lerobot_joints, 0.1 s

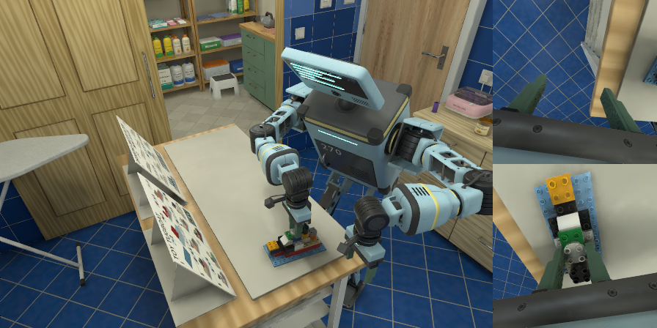R joints 123 -8 -84 58 -90 97 -87, 545 91 942, -1 0 -100, -45 -89 0, 30. L joints 139 52 -108 95 -79 86 15, 542 315 945, 1 -1 -100, -45 -89 0, 80. Torso joints 367. Base. Camera 1185 543 1764, -57 -59 -58, -69 72 -5
{"right_j1.pos": 122.7, "right_j2.pos": -7.9, "right_j3.pos": -83.8, "right_j4.pos": 58.2, "right_j5.pos": -90.1, "right_j6.pos": 96.5, "right_j7.pos": -86.8, "right_grip.pos": 28, "left_j1.pos": 139.2, "left_j2.pos": 51.9, "left_j3.pos": -107.5, "left_j4.pos": 95.2, "left_j5.pos": -78.6, "left_j6.pos": 86.2, "left_j7.pos": 14.6, "left_grip.pos": 72, "t1.pos": 366.5, "forward.pos": 0.0, "left.pos": 0.0, "turn_left.pos": 0.0}

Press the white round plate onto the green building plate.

{"right_j1.pos": 123.0, "right_j2.pos": -7.8, "right_j3.pos": -83.6, "right_j4.pos": 58.3, "right_j5.pos": -89.9, "right_j6.pos": 96.7, "right_j7.pos": -86.7, "right_grip.pos": 0, "left_j1.pos": 139.2, "left_j2.pos": 51.9, "left_j3.pos": -107.6, "left_j4.pos": 95.2, "left_j5.pos": -78.6, "left_j6.pos": 86.2, "left_j7.pos": 14.6, "left_grip.pos": 72, "t1.pos": 366.6, "forward.pos": 0.0, "left.pos": 0.0, "turn_left.pos": 0.0}
